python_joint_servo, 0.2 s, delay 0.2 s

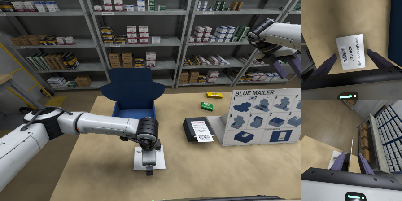R joints 109 36 -133 36 -108 101 -113, 507 -656 317, -34 -74 -58, -87 1 50, 50. L joints 67 13 -95 112 -114 89 9, 298 -4 23, 0 0 -100, 100 -1 0, 127. Torso joints 387. Base. Camera 151 -5 558, 70 -4 -72, -6 -100 0
right.servo_j([1.896, 0.628, -2.315, 0.630, -1.889, 1.770, -1.972])
right.gripper.move(0.050)
left.servo_j([1.177, 0.235, -1.653, 1.960, -1.989, 1.561, 0.163])
left.gripper.move(0.127)
torso.move(0.387)
base.move(0.000, 0.000, 0.000)

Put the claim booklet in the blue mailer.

left.servo_j([1.165, 0.236, -1.667, 1.951, -2.009, 1.545, 0.159])
left.gripper.move(0.099)
